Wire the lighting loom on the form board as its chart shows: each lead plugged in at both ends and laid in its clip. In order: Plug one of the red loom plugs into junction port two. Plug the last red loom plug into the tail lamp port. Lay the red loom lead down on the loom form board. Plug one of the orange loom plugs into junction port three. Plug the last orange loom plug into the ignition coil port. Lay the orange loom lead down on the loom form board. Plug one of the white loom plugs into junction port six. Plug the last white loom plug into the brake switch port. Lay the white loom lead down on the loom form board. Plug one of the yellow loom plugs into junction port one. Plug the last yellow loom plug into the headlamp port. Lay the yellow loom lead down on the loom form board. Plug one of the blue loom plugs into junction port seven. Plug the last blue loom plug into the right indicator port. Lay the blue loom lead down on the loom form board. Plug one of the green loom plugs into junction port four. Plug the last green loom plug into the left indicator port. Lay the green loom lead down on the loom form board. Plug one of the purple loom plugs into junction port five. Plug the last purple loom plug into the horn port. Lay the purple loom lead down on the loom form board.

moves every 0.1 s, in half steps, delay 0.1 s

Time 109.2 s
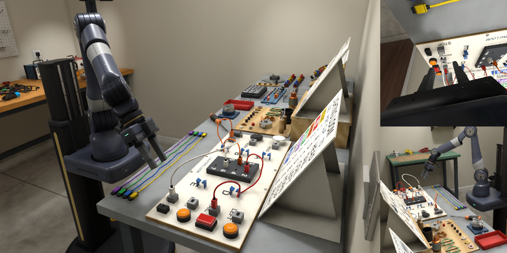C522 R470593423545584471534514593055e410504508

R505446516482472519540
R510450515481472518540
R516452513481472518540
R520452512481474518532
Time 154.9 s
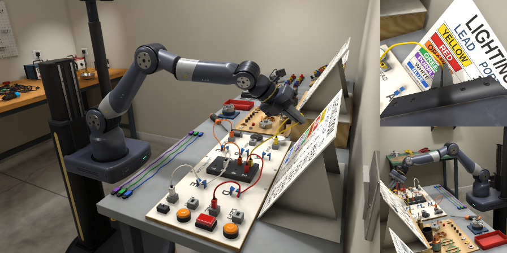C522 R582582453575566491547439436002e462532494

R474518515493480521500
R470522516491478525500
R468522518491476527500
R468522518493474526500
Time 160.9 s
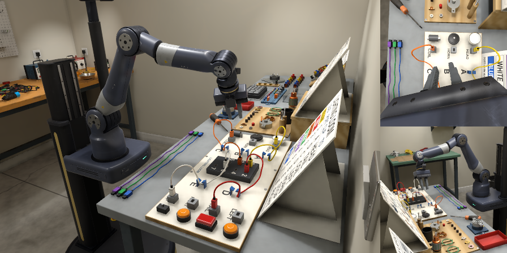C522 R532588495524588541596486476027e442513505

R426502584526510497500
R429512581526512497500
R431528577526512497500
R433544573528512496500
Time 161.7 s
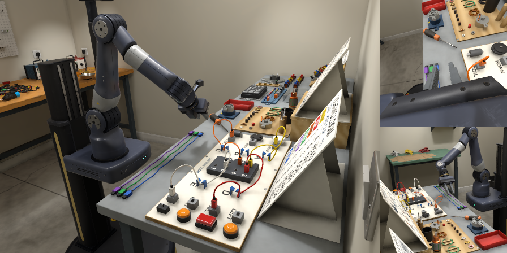C522 R504603526537565566589495455027e428507512

R476564531516508498500
R494550518509504498500
R499530508
R498510501503500500500
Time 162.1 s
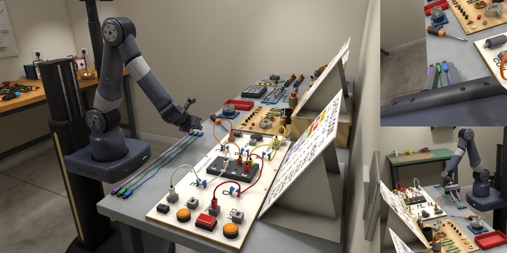C522 R500616532541557571587498451027e436510508

hold
hold
hold
hold
R500498500
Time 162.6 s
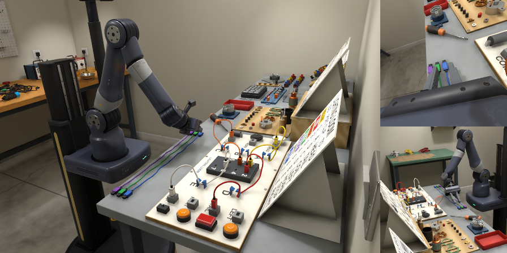C522 R501617532541557571587499450027e437511508

hold
R500500500
R500500500
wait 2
R500510500500500500485
R501520502
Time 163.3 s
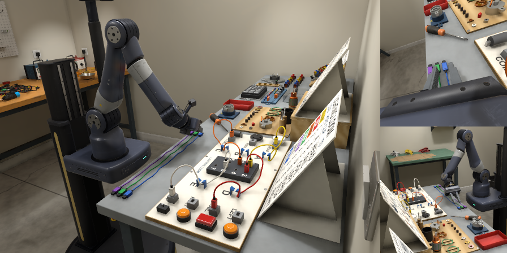C522 R501617532541557571587499451027e437511508

R501524502
R501522502
R500520500
R499518498
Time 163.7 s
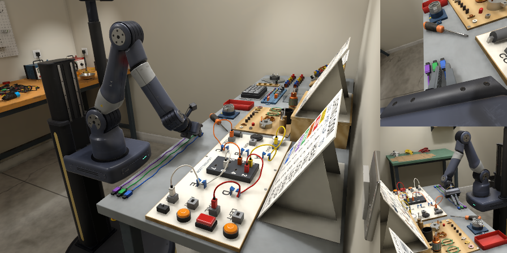C522 R501622533541557571587499450012e442513506

R506510495
R512502493
R508500494
hold
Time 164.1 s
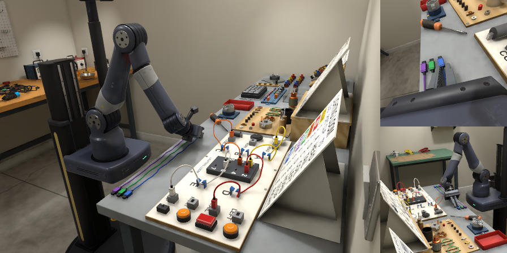C522 R503624532541557571587499451012e445515505

hold
R498498501500498500509
hold
R497498500
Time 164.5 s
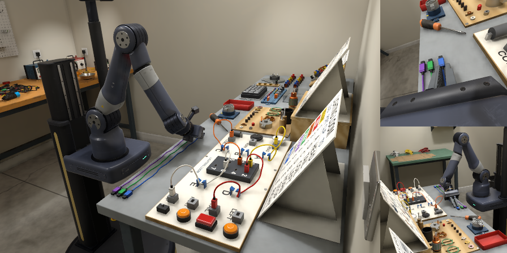C522 R503624532541557571587499451016e445515505

hold
hold
hold
R498500501500502500500
R498500504
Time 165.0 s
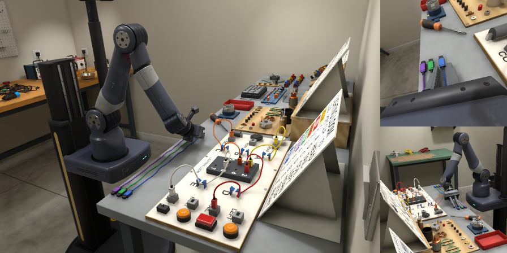C522 R503624532541557572587499451021e445515505

R502500512
R505498516
R509498518
R508500517
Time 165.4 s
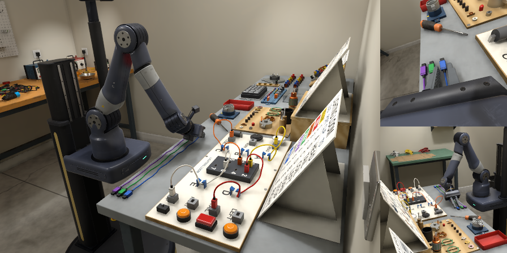C522 R504624534541557571587499451021e445515506

R506500511
hold
hold
R497498500499500498479
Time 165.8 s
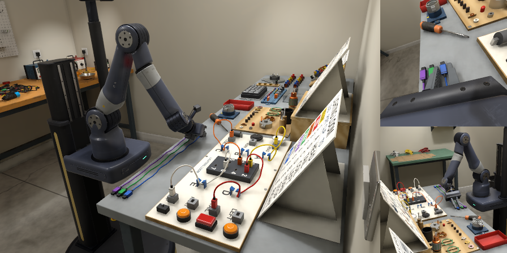C522 R505624536541557571587499451021e446515507

hold
R497500500500500500500
hold
hold
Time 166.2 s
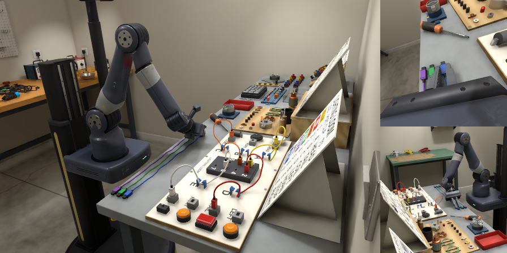C522 R505624536541557571587499450013e445515507

hold
R499468498492494499500
R498436497483488495500
R496420495477482493500
R497414492474480493500
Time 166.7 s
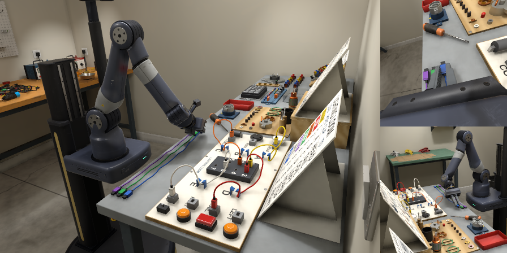C522 R505618536539561569589494455013e439511511

R497414490471478492500
R497416490471478492500
R497416487471478492500
R499420483473480491500
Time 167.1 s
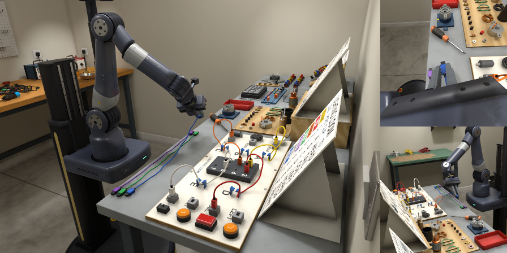C522 R504599534533573560594481472013e421504518

R500430474473480491500
R501438466471478492500
R502446458471478492500
R503456449471478492500
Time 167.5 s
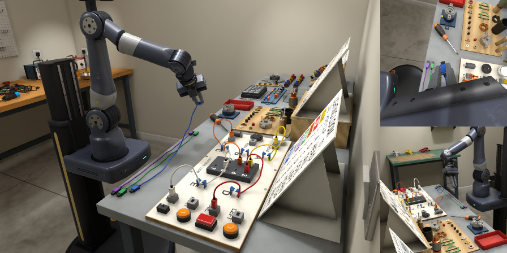C522 R504583529529583548595471492013e412503521

R504466438471478492500
R504474428471478492500
R505484419471480492500
R506492411471480492500
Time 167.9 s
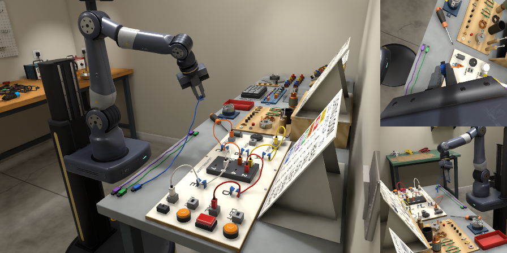C522 R505575516527590534593466515013e411503520

R508496407471478492500
R508498407471478492500
R507496405470478491500
R508496407470480491500
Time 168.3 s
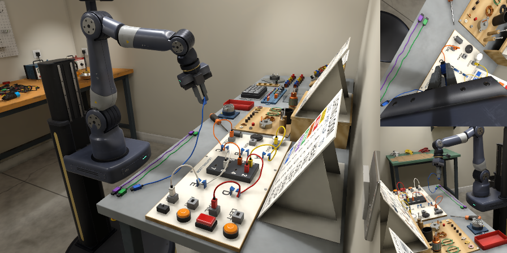C522 R507574494529594516585467540013e415503517

R509498409471480492500
R508502410471480492500
R507508415470478491500
R506520427470478491500
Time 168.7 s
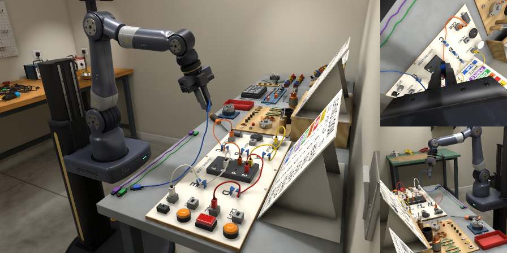C522 R509574476533594503577471557013e417504515

R506534437468480492500
R506548449471480492500
R505562461471478492500
R502572470470480491500
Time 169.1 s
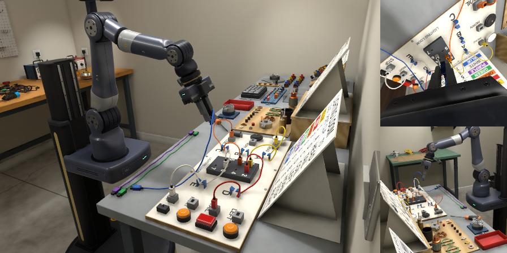C522 R511583461540590486563483576013e420505512

R503578478470480491500
R504580482474480493500
R503576488481486495500
R499568493486492496500
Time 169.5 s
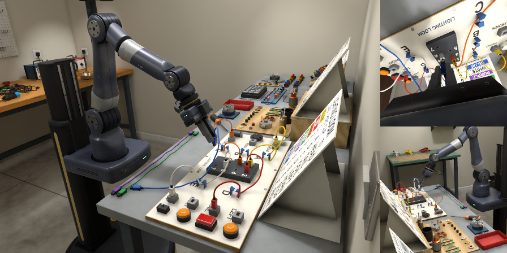C522 R512598456548584476552495585013e423506510

R500554497
R499540498
R497522500
hold
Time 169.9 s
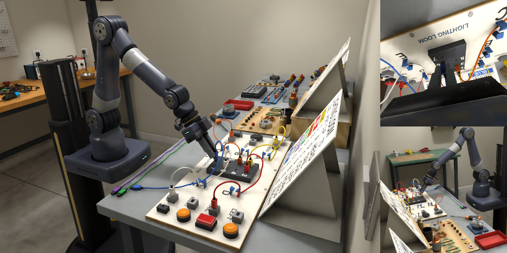C522 R513611455550582472549500587013e429508506

R498498501
hold
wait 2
R500504500
R500510500500498500500
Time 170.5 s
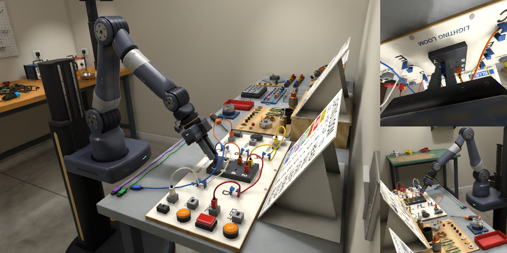C522 R513611455550582472549500587013e429508506

R500514500
R497514500
R497514500
R500516500
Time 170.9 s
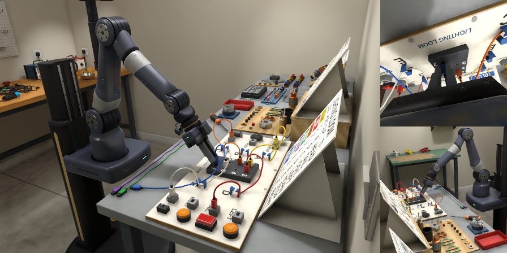C522 R513614455551582473548500588013e431509505

R500514500
hold
hold
R502514499
